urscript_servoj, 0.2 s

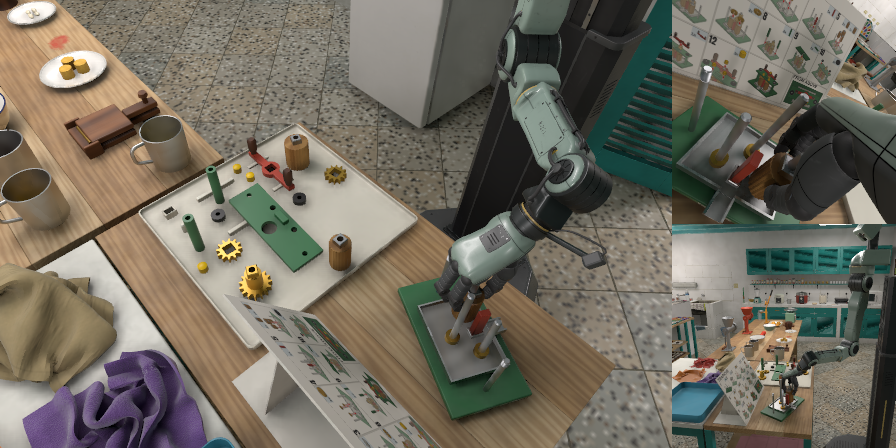R joints -52 4 94 -34 -85 71, 454 298 96, 0 2 -100, 94 -34 -1, 37, tips 20 27 148, 30 83 149, 8 85 149, -13 51 68. Torso joints 826. Base. Camera 885 490 823, -36 -50 -79, -81 58 0
servoj([-0.8992, 0.0611, 1.6463, -0.5998, -1.4789, 1.2378])
rq_move(172)
set_thumb([0.020, 0.027, 0.148])
set_index([0.030, 0.083, 0.149])
set_middle([0.008, 0.085, 0.149])
set_ring([-0.013, 0.051, 0.068])
set_torso([0.826])
set_base([0.000, 0.000, 0.0000])

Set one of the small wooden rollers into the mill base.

servoj([-0.8994, 0.0601, 1.6508, -0.5994, -1.4810, 1.2365])
rq_move(204)
set_thumb([0.020, 0.032, 0.147])
set_index([0.030, 0.080, 0.148])
set_middle([0.008, 0.083, 0.148])
set_base([0.000, 0.000, -0.0002])
